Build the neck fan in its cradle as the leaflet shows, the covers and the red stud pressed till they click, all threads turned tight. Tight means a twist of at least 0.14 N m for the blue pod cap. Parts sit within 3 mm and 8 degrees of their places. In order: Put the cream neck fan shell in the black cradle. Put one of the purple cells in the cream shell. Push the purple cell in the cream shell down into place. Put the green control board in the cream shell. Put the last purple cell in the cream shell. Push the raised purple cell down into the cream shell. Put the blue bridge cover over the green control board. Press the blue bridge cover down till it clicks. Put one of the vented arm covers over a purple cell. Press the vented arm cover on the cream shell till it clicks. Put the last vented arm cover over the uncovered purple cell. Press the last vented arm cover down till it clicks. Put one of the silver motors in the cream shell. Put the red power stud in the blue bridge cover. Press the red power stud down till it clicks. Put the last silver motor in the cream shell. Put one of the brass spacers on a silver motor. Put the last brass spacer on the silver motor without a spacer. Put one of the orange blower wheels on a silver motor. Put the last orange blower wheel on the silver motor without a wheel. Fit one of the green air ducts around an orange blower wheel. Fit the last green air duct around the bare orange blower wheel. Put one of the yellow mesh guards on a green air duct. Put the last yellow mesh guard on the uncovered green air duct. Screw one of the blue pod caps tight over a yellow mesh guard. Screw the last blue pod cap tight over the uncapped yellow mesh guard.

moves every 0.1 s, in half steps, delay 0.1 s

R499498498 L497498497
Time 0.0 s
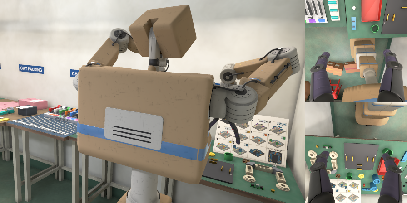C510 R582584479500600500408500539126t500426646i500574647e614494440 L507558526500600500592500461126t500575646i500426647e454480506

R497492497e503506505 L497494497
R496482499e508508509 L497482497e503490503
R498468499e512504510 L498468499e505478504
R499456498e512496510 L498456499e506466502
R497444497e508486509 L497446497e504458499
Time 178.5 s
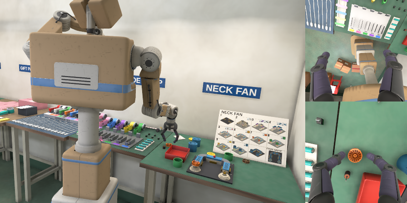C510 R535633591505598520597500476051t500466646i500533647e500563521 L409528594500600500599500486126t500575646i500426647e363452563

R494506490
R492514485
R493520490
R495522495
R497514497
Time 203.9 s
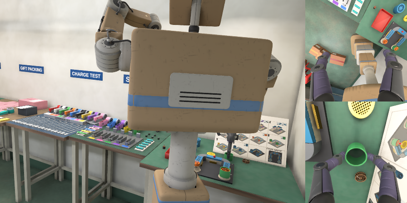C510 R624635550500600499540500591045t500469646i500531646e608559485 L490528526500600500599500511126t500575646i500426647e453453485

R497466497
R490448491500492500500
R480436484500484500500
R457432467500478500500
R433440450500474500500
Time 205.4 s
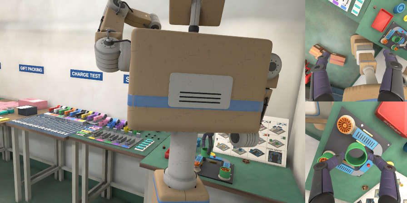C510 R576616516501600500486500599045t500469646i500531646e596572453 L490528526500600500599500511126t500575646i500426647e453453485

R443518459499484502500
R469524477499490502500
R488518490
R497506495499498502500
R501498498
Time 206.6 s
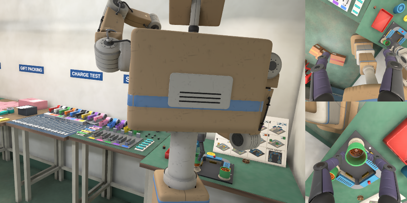C510 R563621508500600500472500596045t500469646i500531646e595572448 L490528526500600500599500511126t500575646i500426647e453453485

hold
R499510498
R499524498
R501530498
R501530498
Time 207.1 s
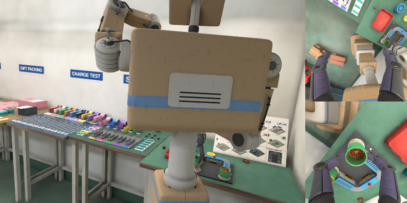C510 R563624508500600500472500596045t500469646i500531646e595572448 L490528526500600500599500511126t500575646i500426647e453453485

R501528498
R501524496
R501514496
R499502498
hold
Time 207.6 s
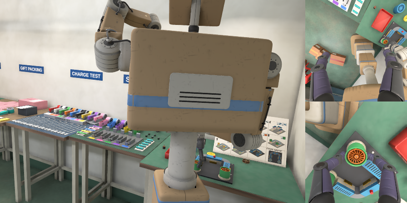C510 R563630508500600500472500596045t500469646i500531646e596572448 L490528526500600500599500511126t500575646i500426647e453453485

hold
R501498498
hold
hold
hold
R501498498
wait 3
Ri500485497
Rt500505499i500492499
Rt500499500i500501500
Rt500497500i500502500
Rt500496500i500504500
Rt500496500i500504500
hold
Rt500498500
hold
R499486498i500501500
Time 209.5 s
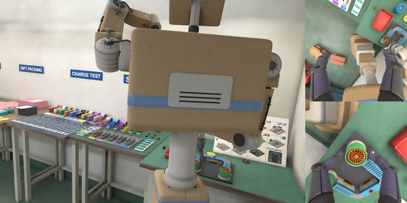C510 R563630508500600500472500596056t500464646i500536646e596572448 L490528526500600500599500511126t500575646i500426647e453453485

R501468498t500499500i500502500
R510458515500518500500t500498500i500503500
R530460542500544500500
R545470567500566500500
R558486583500578500500
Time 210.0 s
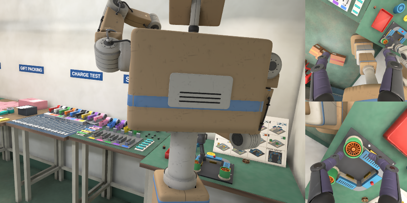C510 R566623512500600500486500599060t500462646i500538646e595572451 L490528526500600500599500511126t500575646i500426647e453453485

R562494590501580498500
R563496593501582498500
R564496591502582499500
R562496590502584499500
R564498591508584502500
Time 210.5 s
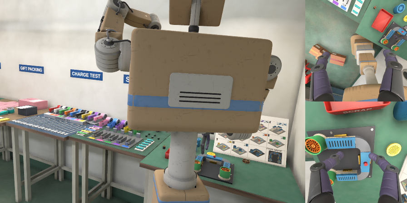C510 R582622536499600499557501582061t500461646i500539646e595568469 L490528526500600500599500511126t500575646i500426647e453453485

R564502591517584507500
R558518581523580508500
R551538571525574507500
R534548547522552504500
R515546521515524500500
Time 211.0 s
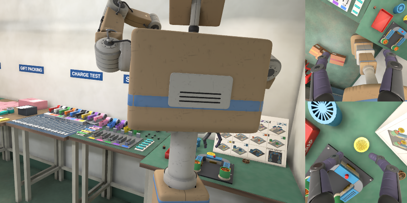C510 R598627559496599513598501521061t500461646i500539646e594560484 L490528526500600500599500511126t500575646i500426647e453453485

R505532505509506498500
hold
hold
hold
hold
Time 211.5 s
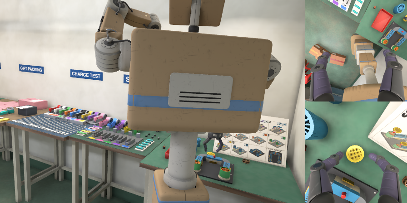C510 R601634562498598520599500511061t500461646i500539646e592559486 L490528526500600500599500511126t500575646i500426647e453453485

hold
R497496495
hold
hold
R499498496
R498508493
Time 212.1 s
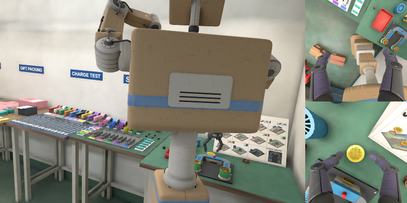C510 R600634562498598520599500511061t500461646i500539646e592559485 L490528526500600500599500511126t500575646i500426647e453453485

R498520493
R498522493
R499516496
R499506498
hold
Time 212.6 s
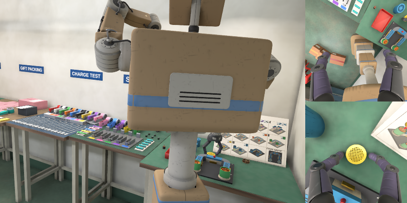C510 R600639561498598520599500511061t500461646i500538646e592559486 L490528526500600500599500511126t500575646i500426647e453453485

hold
Rt500505500i500495500
hold
Rt500505500
Rt500505500i500495500
hold
Ri500496500
Rt500501500i500498500
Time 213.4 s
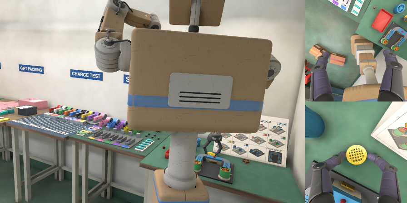C510 R600639561498598520599500511051t500467646i500535646e592558486 L490528526500600500599500511126t500575646i500426647e453453485

Rt500504499i500493499
Rt500508498i500488498
Rt500509498i500487498
Ri500487498
Rt500509499
Ri500487498
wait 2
R501486496
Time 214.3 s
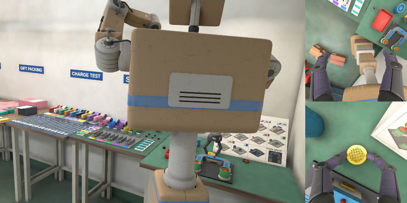C510 R600639561498598520599500511045t500470646i500532646e592558486 L490528526500600500599500511126t500575646i500426647e453453485

R501472496500498500500
R497454495502492501500
R491442487500486500500t500507498i500489498
R478434467500480500500i500490498
R466432445500474500500t500506498
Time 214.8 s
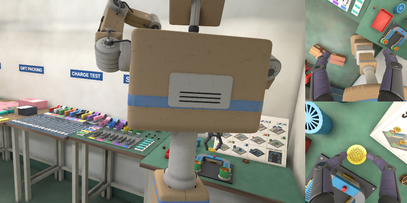C510 R599629560496598520598500518045t500470646i500532646e592561482 L490528526500600500599500511126t500575646i500426647e453453485

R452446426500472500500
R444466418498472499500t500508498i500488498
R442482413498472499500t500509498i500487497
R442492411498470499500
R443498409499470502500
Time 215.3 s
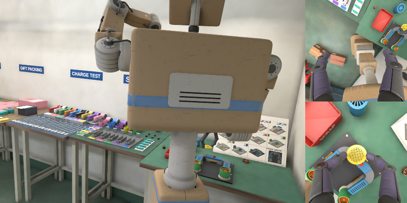C510 R585619540492598519591499542045t500470646i500532646e594569464 L490528526500600500599500511126t500575646i500426647e453453485

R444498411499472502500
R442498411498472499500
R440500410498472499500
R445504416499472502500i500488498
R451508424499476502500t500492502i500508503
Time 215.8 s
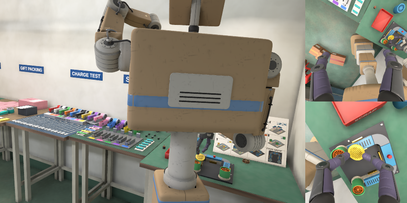C510 R570619516487598516577499564026t500478644i500521644e598572446 L490528526500600500599500511126t500575646i500426647e453453485

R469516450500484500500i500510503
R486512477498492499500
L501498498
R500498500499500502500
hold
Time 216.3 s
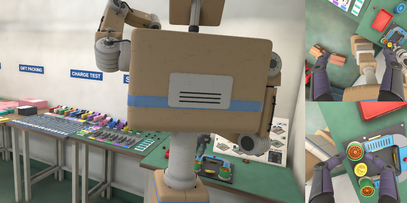C510 R564622508486598514570500572043t500470646i500529647e599572439 L490529526500600500599500511126t500575646i500426647e453453485

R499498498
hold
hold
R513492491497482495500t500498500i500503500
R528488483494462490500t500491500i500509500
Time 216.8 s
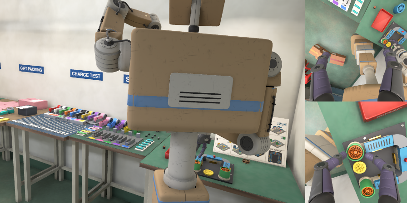C510 R564622508485598514569500573043t500469646i500530647e599572438 L490528526500600500599500511126t500575646i500426647e453453485

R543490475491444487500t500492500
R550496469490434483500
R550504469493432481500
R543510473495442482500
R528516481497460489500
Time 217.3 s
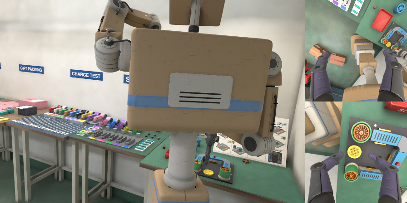C510 R576622501495600502522499598060t500461646i500538647e602572437 L490528526500600500599500511126t500575646i500426647e453453485

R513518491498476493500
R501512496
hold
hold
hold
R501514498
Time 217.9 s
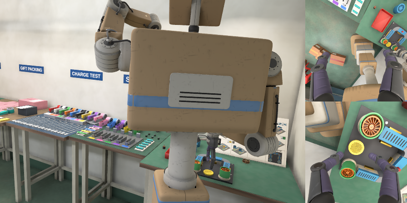C510 R579625499500600500506500600060t500461646i500538647e605571436 L490528526500600500599500511126t500575646i500426647e453453485

R501530498
R501538498
R501538498
R501534498
R499526498
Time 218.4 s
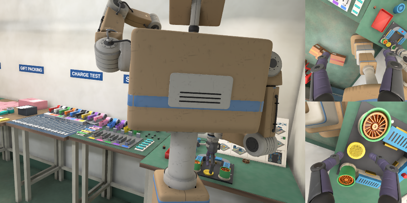C510 R579633499500600500507500600060t500461646i500538647e604572436 L490528526500600500599500511126t500575646i500426647e453453485

R499514498
hold
hold
Rt500505500i500495500
hold
Rt500505500i500495500
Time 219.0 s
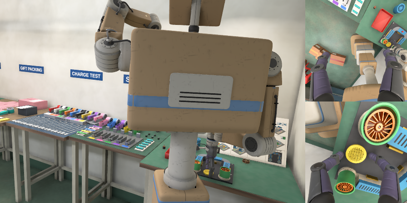C510 R579637499500600500507500600059t500462646i500538647e603572436 L490528526500600500599500511126t500575646i500426647e453453485

Rt500505500i500495500
Ri500495499
Ri500497500
Rt500503499i500495499
Rt500506498i500490498
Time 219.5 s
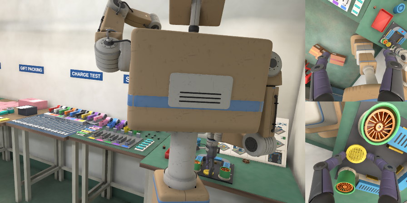C510 R579637499500600500507500600047t500468646i500532646e603572436 L490528526500600500599500511126t500575646i500426647e453453485

Rt500509498i500486497
hold
Rt500509498
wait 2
Ri500487497
hold
R500500500
hold
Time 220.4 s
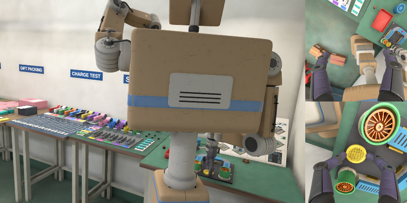C510 R579637499500600500507500600045t500469646i500531646e603572436 L490528526500600500599500511126t500575646i500426647e453453485

hold
R501486498
R501474498
R499460498
R494448500
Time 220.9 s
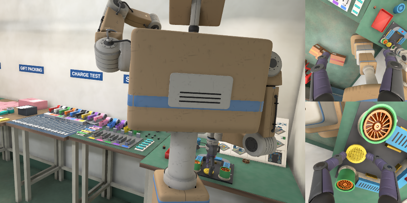C510 R579634499500600500507500600045t500469646i500530646e603572436 L490528526500600500599500511126t500575646i500426647e453453485

R476438512
R454438522
R437458532
R432484535
R449506525
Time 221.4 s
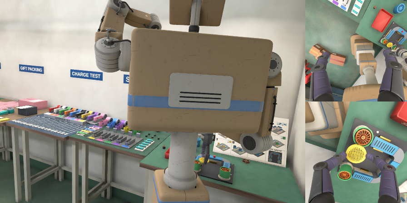C510 R571621504500600500507500600045t500469646i500530646e602572444 L490528526500600500599500511126t500575646i500426647e454453485

R472516511
R491512502
hold
R501498498
hold
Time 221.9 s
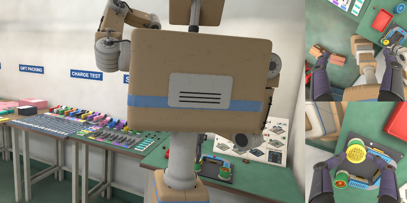C510 R564624508500600500507500600045t500469646i500530646e598572450 L490528526500600500599500511126t500575646i500426647e453453485

R499500498
R501508498
R501516496
hold
R501502498
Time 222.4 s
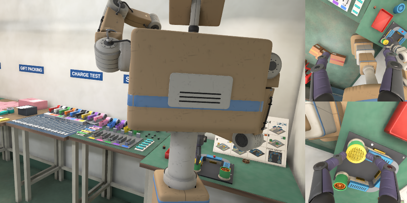C510 R564626508500600500507500600045t500469646i500531646e598572449 L490528526500600500599500511126t500575646i500426647e453453485

hold
hold
Rt500507499i500490498
Rt500502500i500497500
Rt500499500i500501500
Rt500497500i500503500
Rt500495500i500505500
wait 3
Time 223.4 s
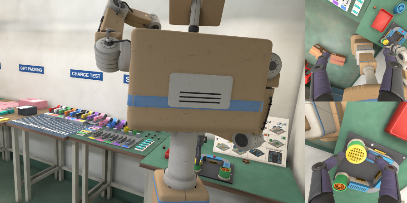C510 R564627508500600500507500600054t500464646i500535646e598572449 L490528526500600500599500511126t500575646i500426647e453453485

R499494498t500498500i500503500
R499476498t500498500
R504458499t500498500
R528452497501498498500
R556460493501496496500
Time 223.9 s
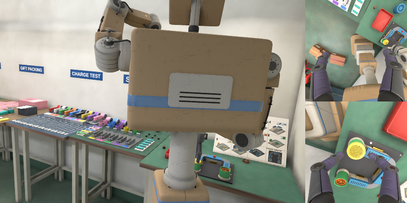C510 R564621508500600500506500600060t500461646i500538646e599572450 L490528526500600500599500511126t500575646i500426647e453453485

R584474490499494496500
R601490489499492496500
R605498490499492496500
R607498489500492494500
R605498488500492494500
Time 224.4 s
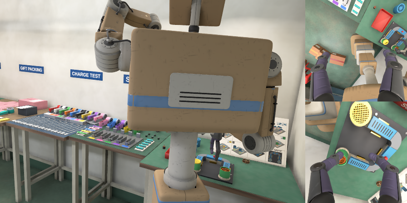C510 R588617505503600500500500600061t500461646i500538646e605572442 L490528526500600500599500511126t500575646i500426647e453453485

R607498491500492494500
R605498490500492492500
R605498490502492492500
R605498490502492494500
R605498488500492494500
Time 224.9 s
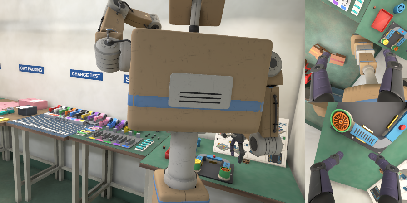C510 R617617503507600501493500600061t500461646i500538646e608571436 L490528526500600500599500511126t500575646i500426647e453453485

R605498490500492492500
R605498490500492492500
R603498490502492494500
R600500491502492494500
R581510492500494494500
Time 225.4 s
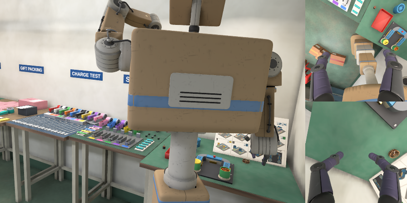C510 R645617500511599502485499599061t500461646i500538646e608571439 L490528526500600500599500511126t500575646i500426647e453453485

R556518493
R528514496
hold
R500496500
hold
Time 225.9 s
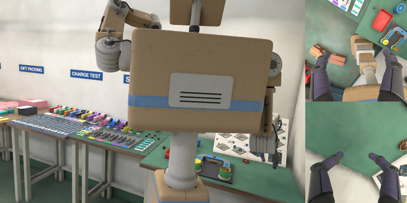C510 R655620499513599502483500599061t500461646i500538646e609571443 L490528526500600500599500511126t500575646i500426647e453453485

hold
R499498498 B504503506
B511509516
B519516528
B525522538
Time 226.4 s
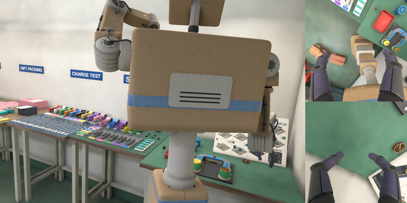C510 R651620505513599503480500598061t500461646i500538646e608571446 L485528527499600500599501514126t500575646i500426647e450453485

B532528547
B536533554
B540537560
B541538563
B543539565
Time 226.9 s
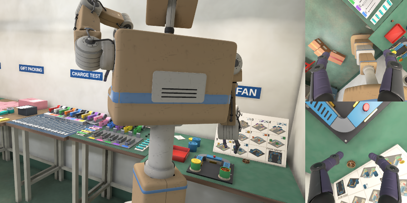C510 R615620543513599505462500593061t500461646i500538646e586571473 L448528533500600500595500532126t500575646i500426647e424453485

B541537563
B539536560
B535532553
B531527545
B524521536
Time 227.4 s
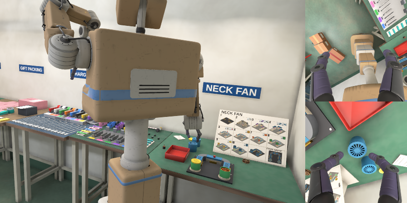C510 R571620573512599507444500583061t500461646i500538646e553571503 L410528530500600500586500551126t500575646i500426647e393453477

B516515525
B509508514
B506502505
B510499501
B519497502
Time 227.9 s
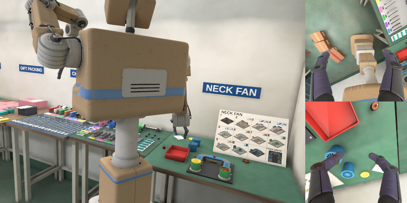C510 R552620583511599509438500578061t500461646i500538646e539571511 L394528527500600500582500558126t500575646i500426647e381452473

B528496504
B534495505
B536495505
R499496496 B536495505
B531496504
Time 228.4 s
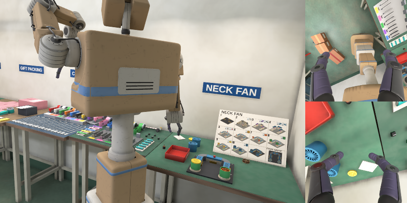C510 R542620600511599508437500577061t500461646i500538646e532571526 L385529541500600500581500559126t500575646i500426647e375453486

B523497503
B513498502
hold
hold
hold
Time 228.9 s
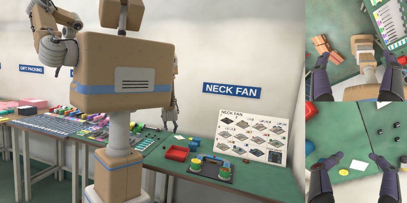C510 R537620608511599509436500577061t500461646i500538646e526571535 L381528547500600500580500559126t500575646i500426647e369452493

hold
hold
R521486508501498498500 L499498498
R548476516
R573480527502496499500 L502496494
